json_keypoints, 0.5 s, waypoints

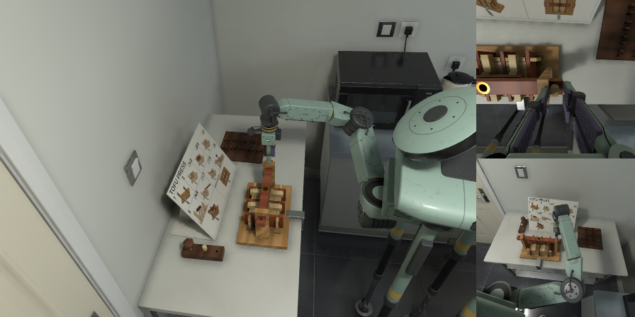R 661 -179 209, 0 0 -100, 16 -99 0, 25. Base. Camera 368 864 1227, 28 -67 -69, -94 -32 -7
{"arm": {"points": [660.2, -178.9, 328.6, 657.0, -156.6, 208.6, 664.4, -201.4, 208.6]}, "base": [0.0, 0.0, 0.000]}

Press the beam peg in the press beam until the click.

{"arm": {"points": [662.8, -195.2, 321.0, 659.5, -172.8, 201.0, 666.9, -217.6, 201.0]}, "base": [0.1, -0.2, 0.000]}
